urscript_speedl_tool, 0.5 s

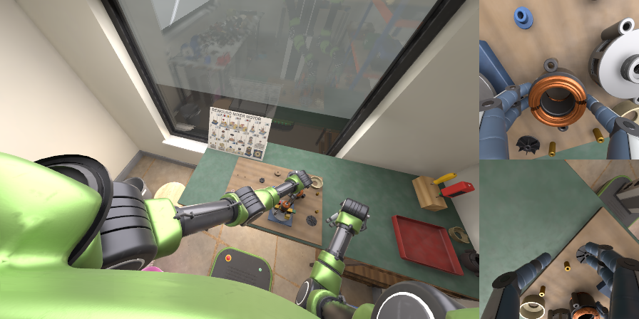R 491 838 216, -3 100 -2, -88 -4 -47, 52, tips 0 -21 145, 12 48 147, -12 50 148. L 337 892 389, -1 100 -1, 73 2 68, 75, tips 0 44 145, 12 -47 147, -12 -48 147. Base. Camera 947, 0 82 57, 100 0 0

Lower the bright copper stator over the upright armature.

speedl(in_tool([0.000, 0.000, 0.000, 0.00, 0.00, 0.00]), a=5) # right
rq_move(178) # right
set_thumb([0.000, 0.000, 0.000]) # right
set_index([0.000, 0.000, 0.000]) # right
set_middle([0.000, -0.038, -0.003]) # right
speedl(in_tool([0.000, 0.000, 0.000, 0.00, 0.00, 0.00]), a=5) # left
rq_move(134) # left
set_thumb([0.000, 0.000, 0.000]) # left
set_index([0.000, 0.000, 0.000]) # left
set_middle([0.000, 0.000, 0.000]) # left
set_base([0.000, 0.000, 0.000])
